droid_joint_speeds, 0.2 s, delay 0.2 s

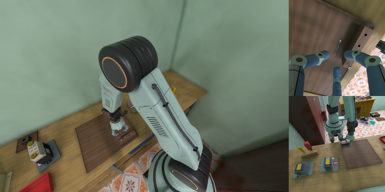R joints -20 30 124 -4 22 -150, 370 136 97, -1 0 -100, -99 12 1, 36, tips 0 -26 146, 22 13 147, -23 13 147. Torso joints 316. Base. Camera 33 164 768, 55 -39 -73, -58 -82 0

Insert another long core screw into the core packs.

[-0.01, 0.26, -0.04, -0.09, -0.20, 0.03, 0.74, 0.000, 0.000, 0.000, 0.000, 0.000, 0.000, 0.000, 0.000, 0.000, 0.000, 0.000, 0.000, 0.00]
